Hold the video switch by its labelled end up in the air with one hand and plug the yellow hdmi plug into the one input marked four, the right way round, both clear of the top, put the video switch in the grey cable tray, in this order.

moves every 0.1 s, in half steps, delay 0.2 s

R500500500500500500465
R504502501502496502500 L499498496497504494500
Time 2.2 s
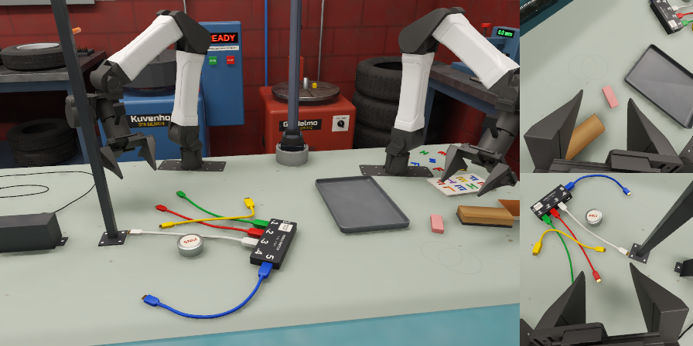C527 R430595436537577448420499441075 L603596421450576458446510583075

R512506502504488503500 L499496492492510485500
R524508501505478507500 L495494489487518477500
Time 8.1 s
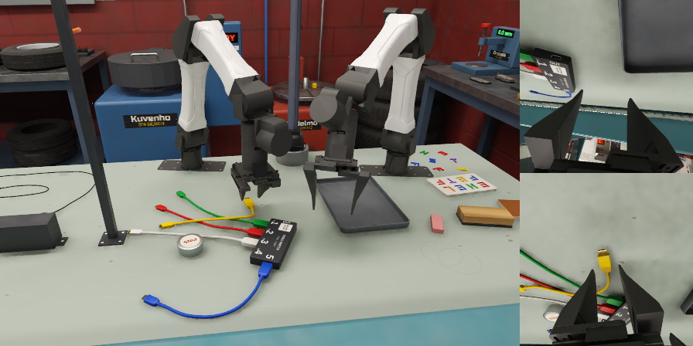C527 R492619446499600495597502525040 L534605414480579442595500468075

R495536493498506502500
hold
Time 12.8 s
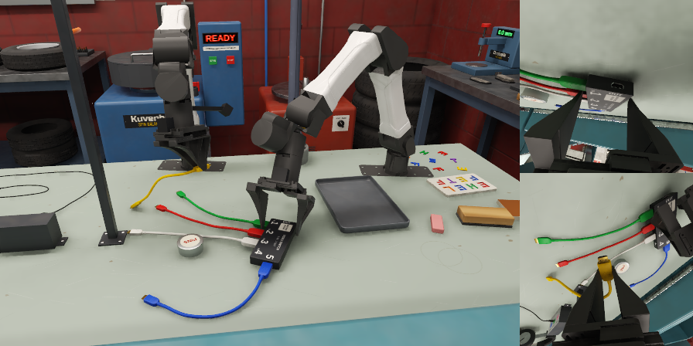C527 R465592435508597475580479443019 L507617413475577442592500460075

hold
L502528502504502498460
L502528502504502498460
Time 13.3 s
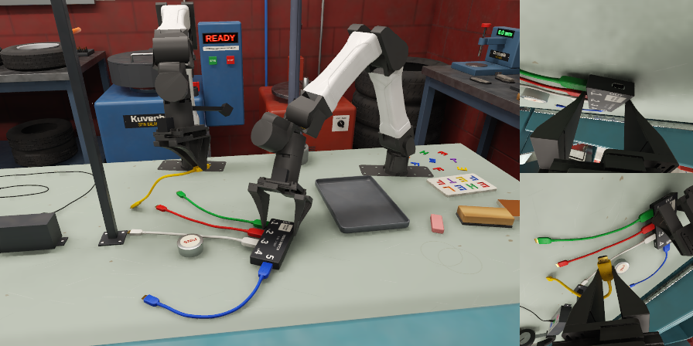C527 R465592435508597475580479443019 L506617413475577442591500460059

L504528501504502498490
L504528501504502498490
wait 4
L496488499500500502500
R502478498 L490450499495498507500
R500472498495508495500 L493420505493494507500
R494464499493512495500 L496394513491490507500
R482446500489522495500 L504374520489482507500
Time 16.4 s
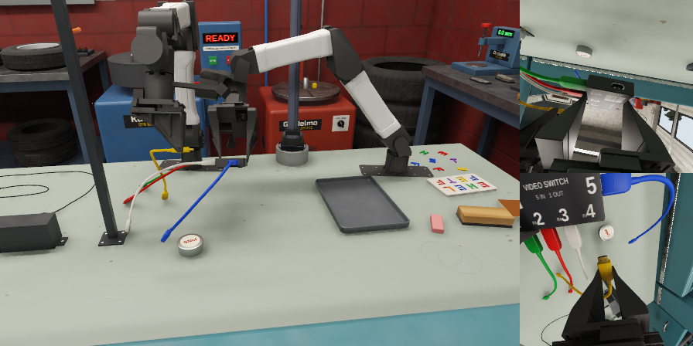C527 R458577423497591459503459409019 L481589445497546411600498496059

hold
L492474487485494508500
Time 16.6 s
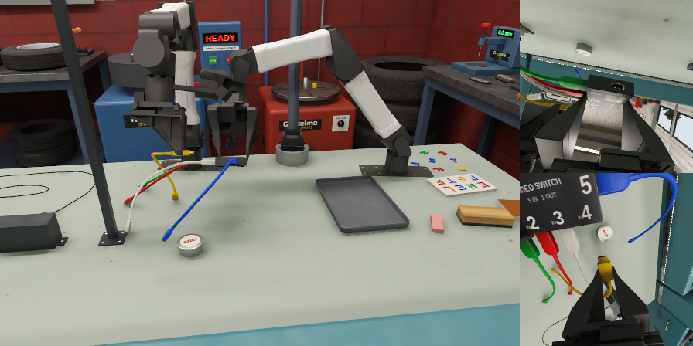C527 R458578422496590457501458409019 L481589445497545411600498496059

hold
hold
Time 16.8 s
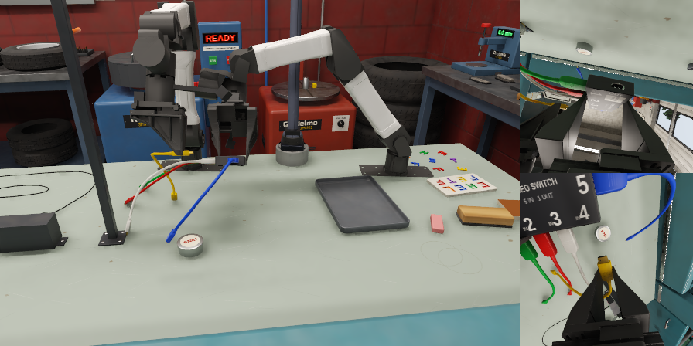C527 R458577421496590457501457410019 L481588444497545411600499496059

hold
hold
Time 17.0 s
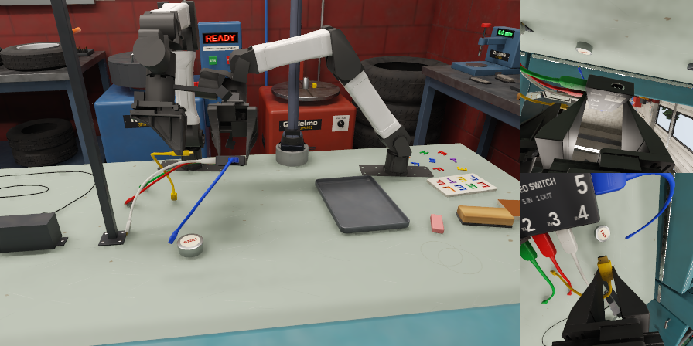C527 R458577421496590457501457410019 L481588444497545411600499497059

hold
hold
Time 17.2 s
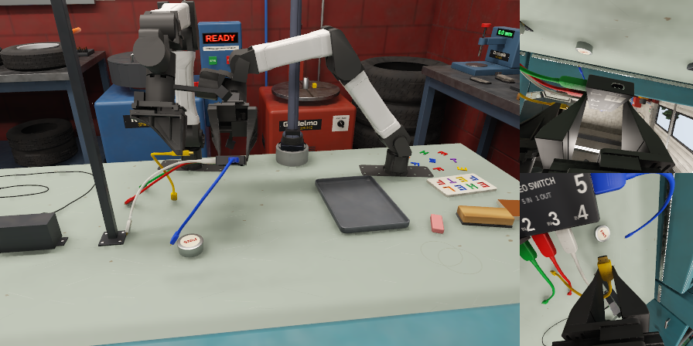C527 R458577421496590457501457410019 L481588444498545411600499497059

hold
hold
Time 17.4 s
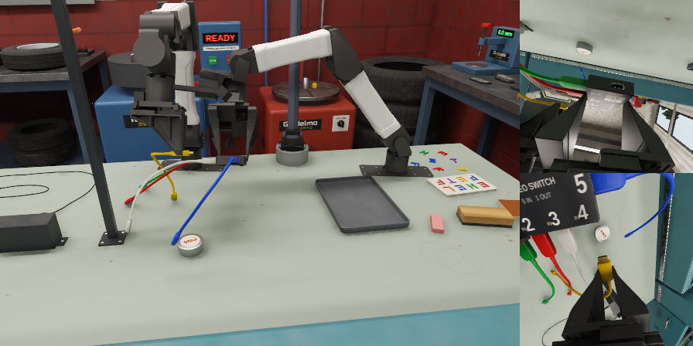C527 R458577421496590457501457410019 L481588444498545411600499497059

hold
hold
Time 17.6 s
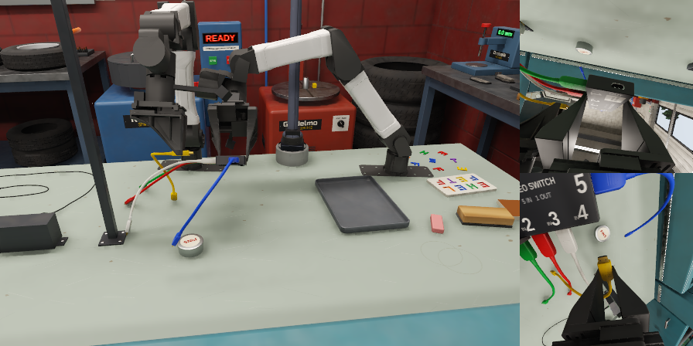C527 R458577421496590457501457410019 L481588444498545411600499497059

hold
R511506509502508502500
R523500521502510502500
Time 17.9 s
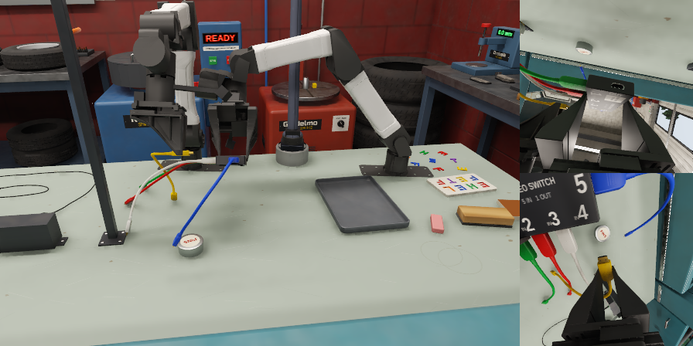C527 R458577421496590457501457410019 L481588444498545411600499497059

R538498515496510499500
R541498507492510497500
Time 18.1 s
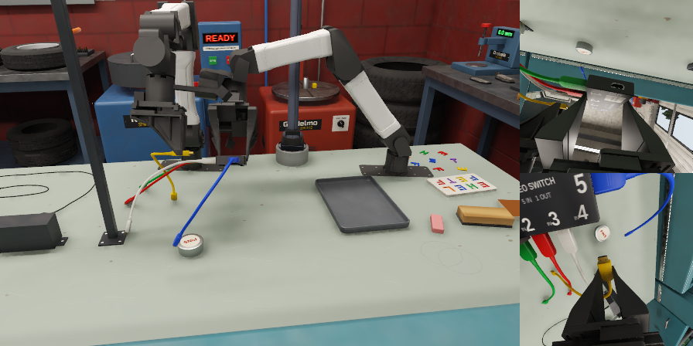C527 R458577421496590457500457410019 L481588444498545411600499497059

R534508502
R526516495494508499500
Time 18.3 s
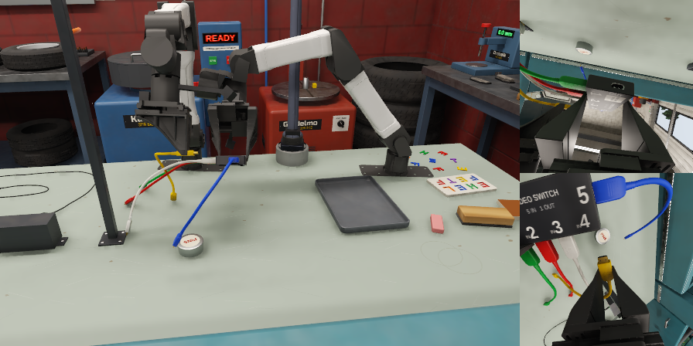C527 R462577422496590456500456410019 L481588444498545411600499497059

R516528486498506500500
R510534483500506500500
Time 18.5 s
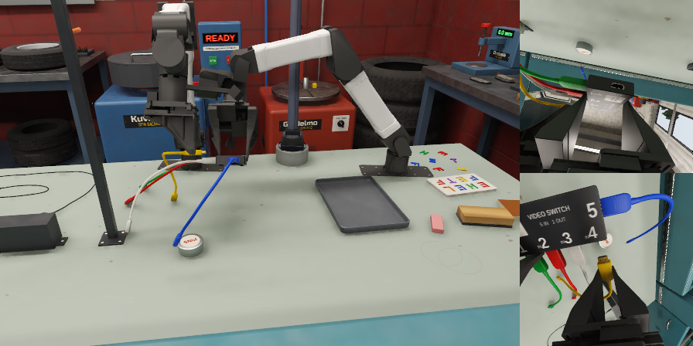C527 R465578423496590456499456410019 L481588444498545411600499497059

R506532483502504502500
R504532485
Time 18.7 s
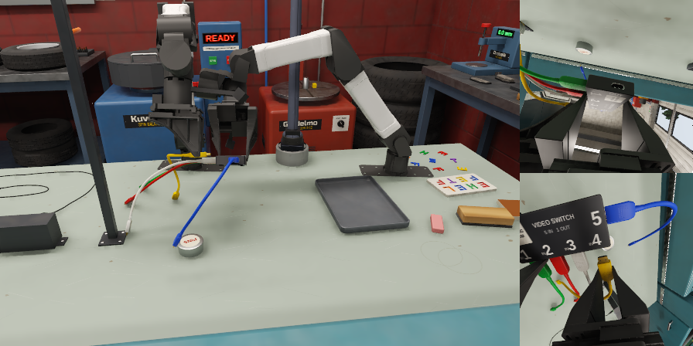C527 R467580423496590456499456410019 L481588444498545411600499497059

hold
hold
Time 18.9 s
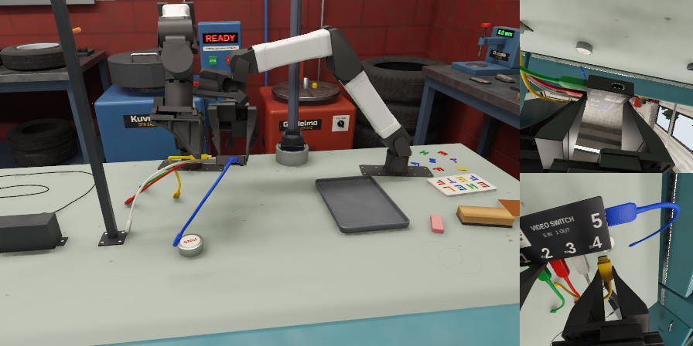C527 R467581422496590457498457410019 L481588444498545411600499497059

hold
hold
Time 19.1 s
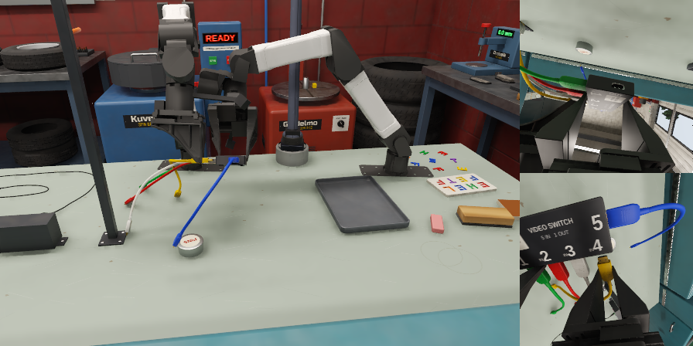C527 R467582422496591458498458409019 L481588444498545411600499497059

R501512492
hold
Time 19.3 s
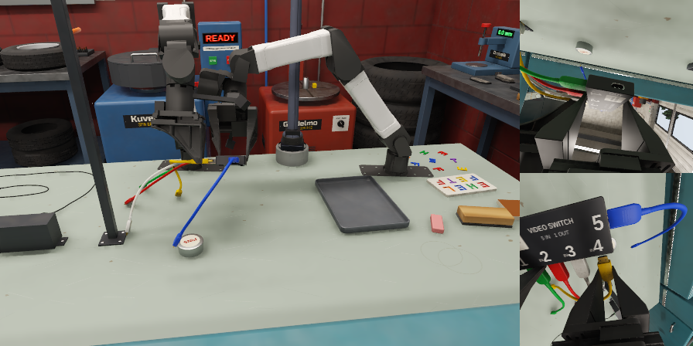C527 R467582422496591458498458409019 L481588444498545411600499497059

hold
hold
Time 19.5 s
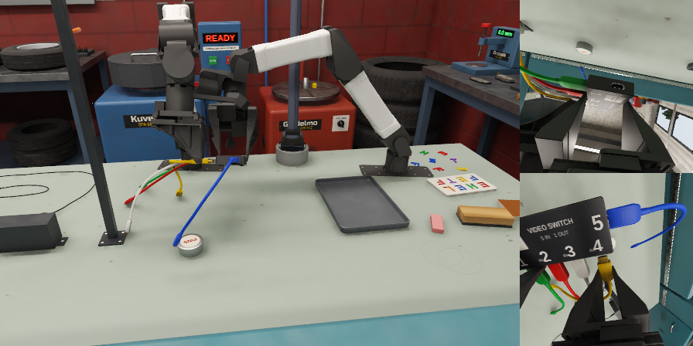C527 R467582422496590458498458409019 L481588444498545411600499497059

hold
R505512491
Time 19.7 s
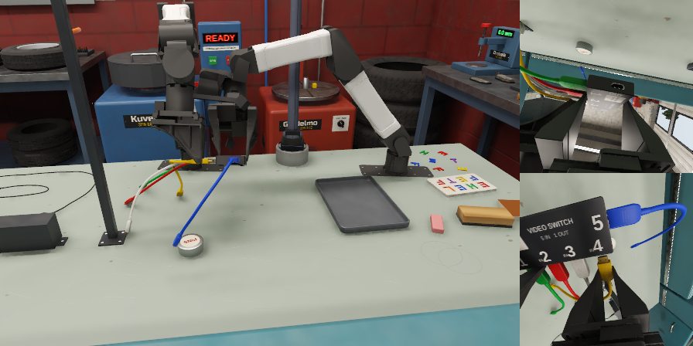C527 R467582422496590458498458409019 L481588444498545411600499497059

R509512493498502500500
R511512493
R511510493
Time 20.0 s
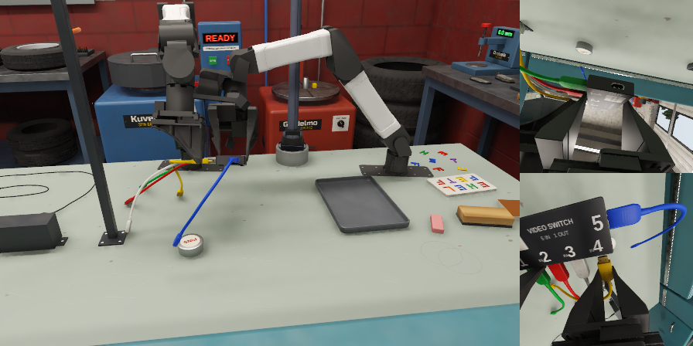C527 R467582422496590458498457410019 L481588444498545411600499497059

R509510491
R507510491
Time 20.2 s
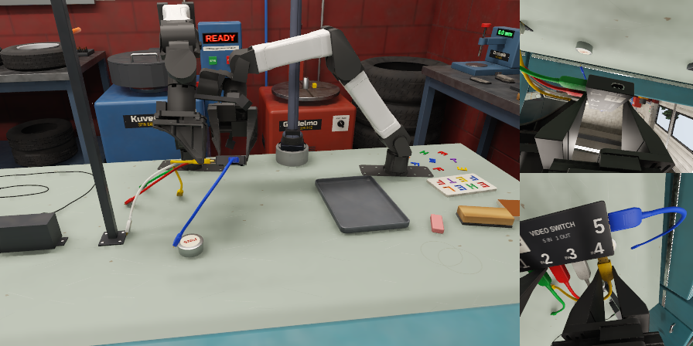C527 R468582422497590458499457410019 L481588444498545411600499497059

R505510491
hold
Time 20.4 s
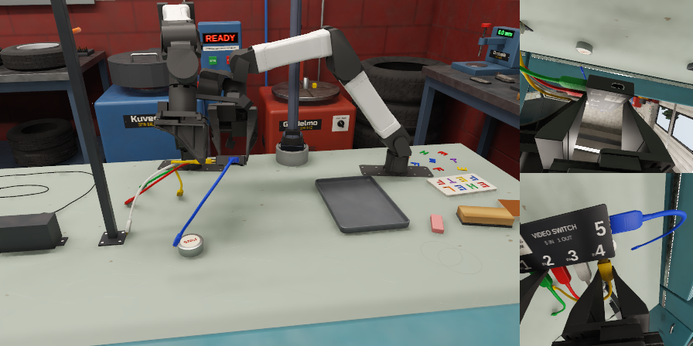C527 R469582422497590457499457410019 L482589444498545411600499497059

hold
hold
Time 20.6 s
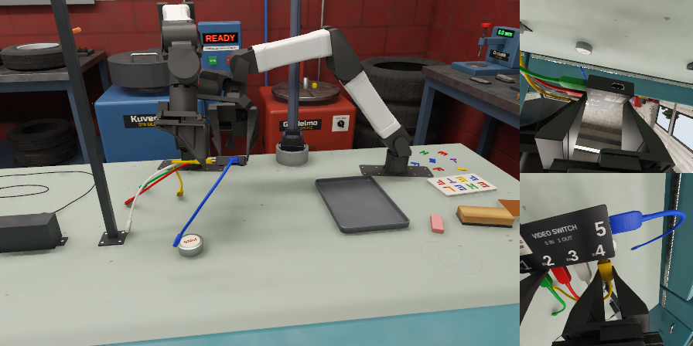C527 R469582422496590457499457410019 L482589444498545411600499497059

hold
R511508489498502496500 L483474492487496510500
R516506486495500495500 L477476495487498512500
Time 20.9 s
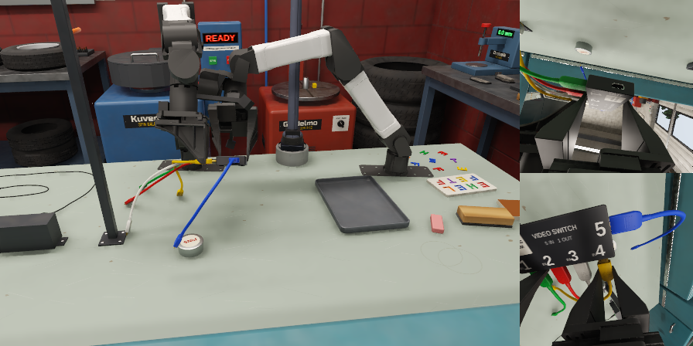C527 R469582422496590457499457410019 L482589444498545411600498497059

R518504482495502493500 L475476497488498514500
R517502478493502493500 L476476499488500514500
R517502478 L474476499
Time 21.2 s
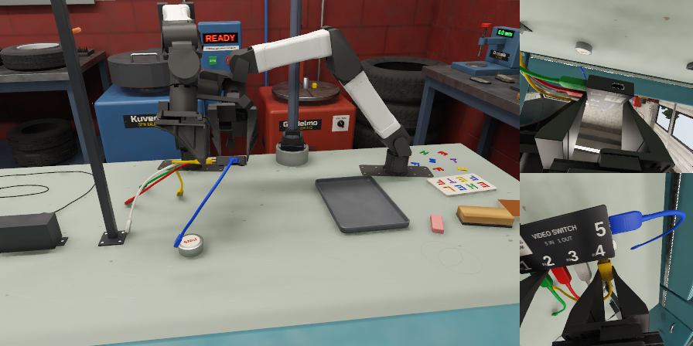C527 R469582422497590457498457410019 L481588444498545411600498497059

R519502477493502493500 L472476502490500515500
R532500484496496486500 L462476503490500519500
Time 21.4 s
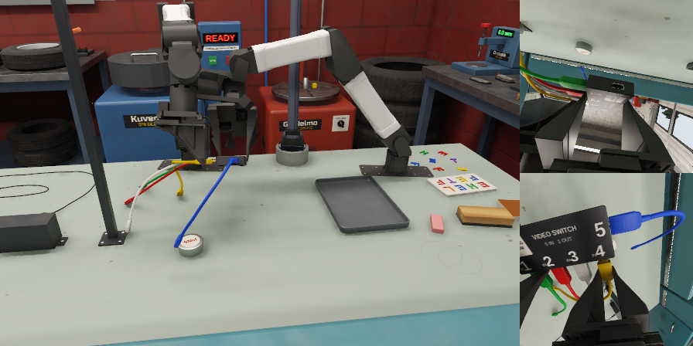C527 R469582422497590457498457410019 L481588445498545411600498497059

R549498490497490480500 L448474507491502527500
R566494494497484474500 L435472514492504533500
R580490496498480470500 L422472522493506539500
R582488498498478468500 L420472522
L420472522495506539500
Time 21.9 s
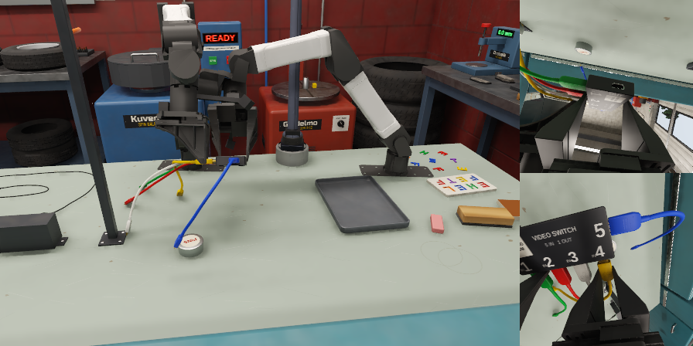C527 R470582422498591458498458409019 L481588445497545411600499497059

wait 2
R597482500497474464500 L407470530496508545500
R613478504498470456500 L394468536498510551500
R630472506500466450500 L379466546499514557500
R646468510499460444500 L366464553502516562500
R663460516500456437500 L354460561503518568500
R676454520499452432500 L351460563503518570500
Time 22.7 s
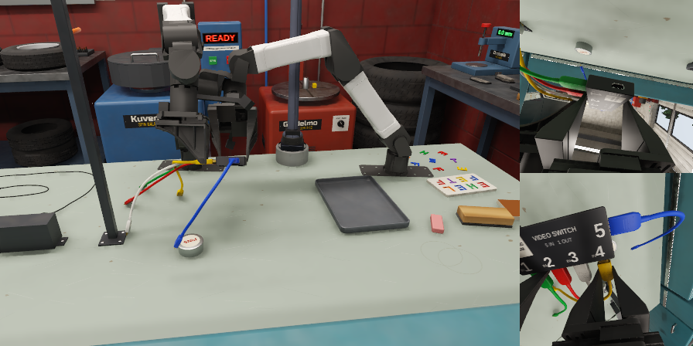C527 R470583422498591458498458409019 L481588445497544410600499497059

R676452520 L351458563
R670450521497452432500
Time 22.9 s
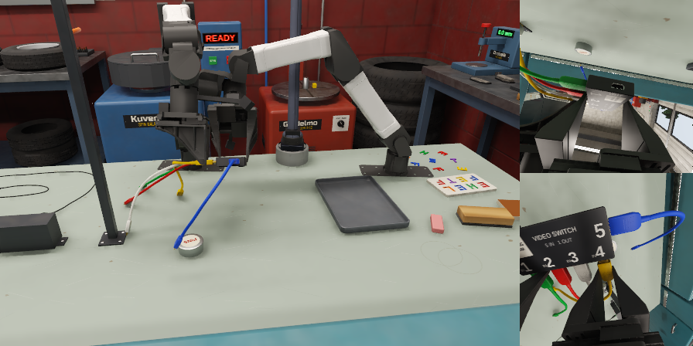C527 R471583423499591459498459409019 L480588445497544410600499496059

hold
hold
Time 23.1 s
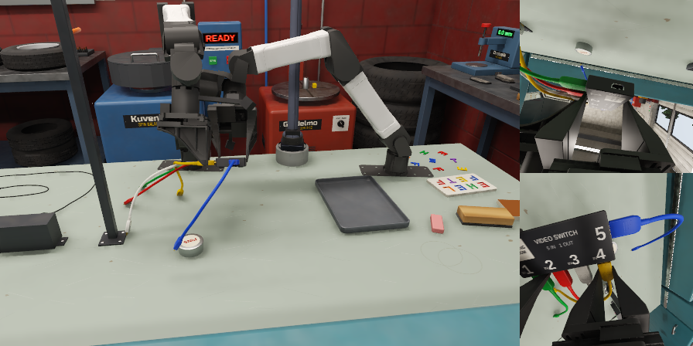C527 R472583423499591459498459409019 L480588445497544410600500496059

L356460560
L387472545503514554500
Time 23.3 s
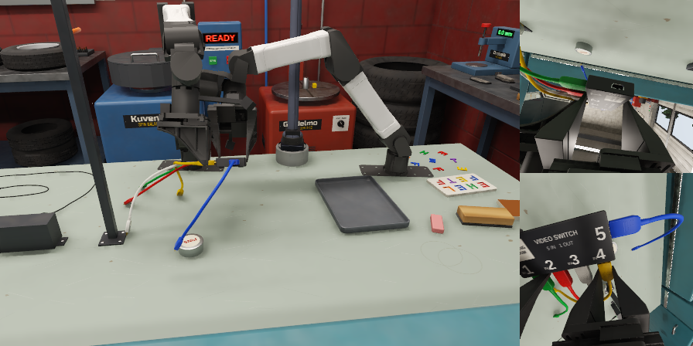C527 R472583423499591459498459409019 L480589445497544410600500496059

L448490519501506524500
L488498503501502506500
L494498501500500502500
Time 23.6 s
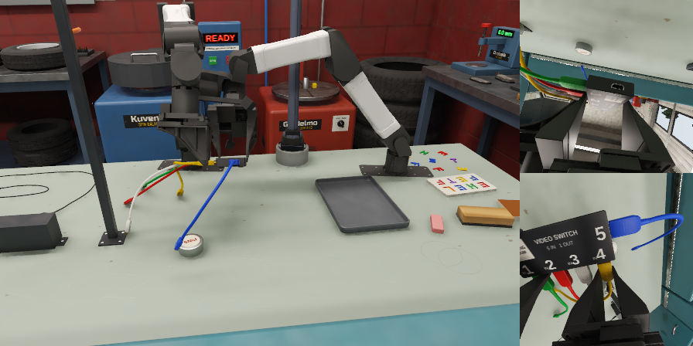C527 R472583423500591458498458409019 L481589445498544410600499497059

L480498503
hold
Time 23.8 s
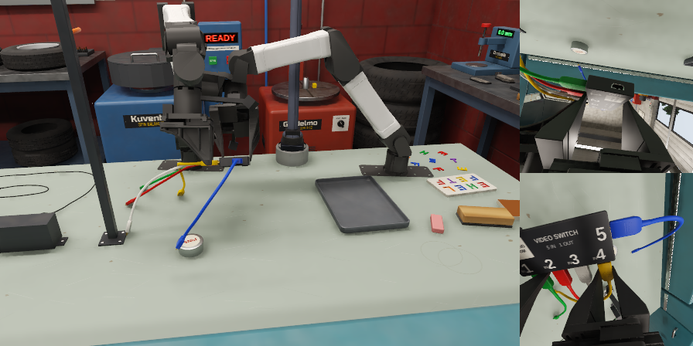C527 R475583422503591458499458409019 L485589444501543410600492498059

hold
hold
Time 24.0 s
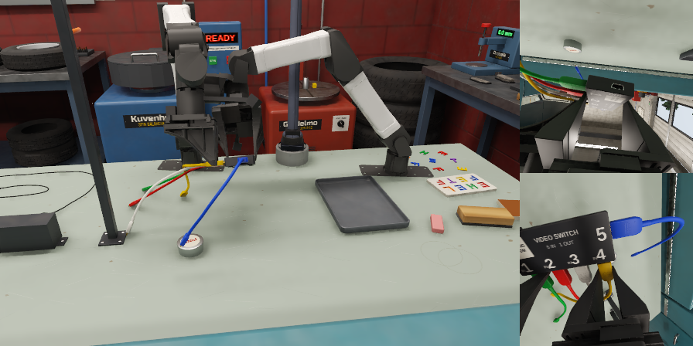C527 R477583421506590457499457410019 L487588443504542410599489499059

R612460526502464451500
R566478514500480472500
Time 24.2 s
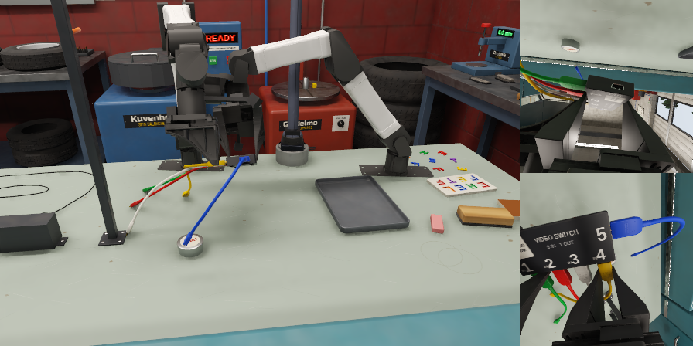C527 R477583421507590457499457410019 L487588443504542409599489499059

R519494504501494492500
R500500502500500500500
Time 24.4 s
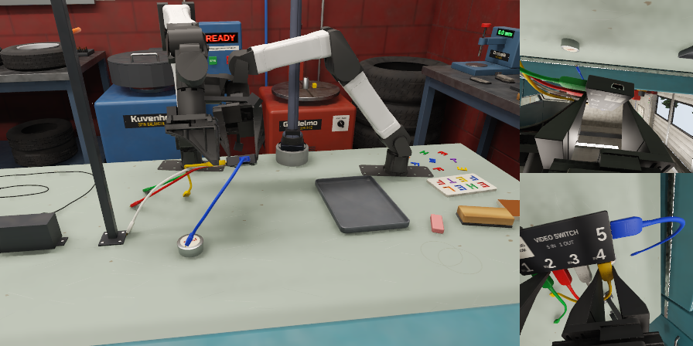C527 R477583421507590457499457410019 L487588443504542409599489499059

R498500502500500500500
hold
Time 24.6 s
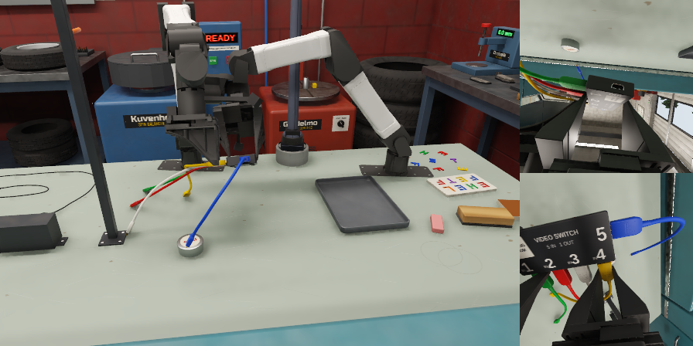C527 R476583421505590457499457410019 L487588443504542410599489499059

hold
R514496500499496494500
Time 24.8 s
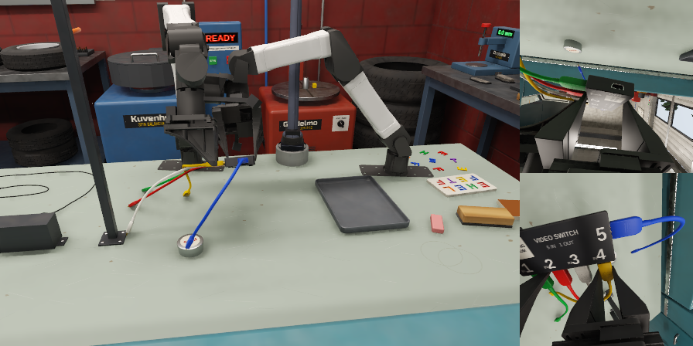C527 R475583421503590457498457410019 L486589444503544410600491499059

hold
hold
